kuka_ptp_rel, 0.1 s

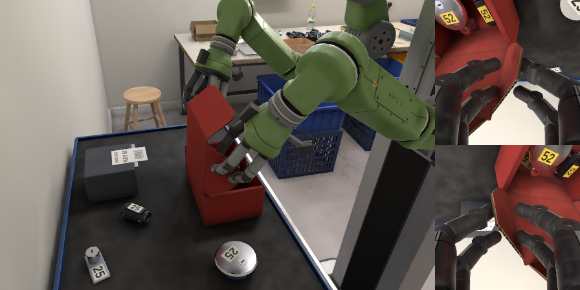R joints 1 -27 69 90 156 127 34, 511 -115 164, 47 35 -81, -39 91 16, 17, tips 18 -18 147, 18 15 147, -18 17 147, -18 -16 147. L joints 1 -43 93 73 58 -113 -68, 512 117 165, 47 -34 -82, 40 90 -15, 17, tips 19 17 147, 18 -15 147, -18 -17 147, -18 16 147. Torso joints 816. Base. Camera 671 582 518, -24 -81 -53, -96 28 2

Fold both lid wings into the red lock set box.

R: PTP_REL {A1 -5.90, A2 -0.83, A3 -1.35, A4 2.71, A5 -7.66, A6 -2.02, A7 13.25}
R: GRIP(13.6)
L: PTP_REL {A1 -5.91, A2 -2.25, A3 0.01, A4 2.20, A5 -9.81, A6 2.90, A7 12.07}
L: GRIP(14.0)
L: SET_middle({middle_x 0.0, middle_y 1.1, middle_z -0.6})
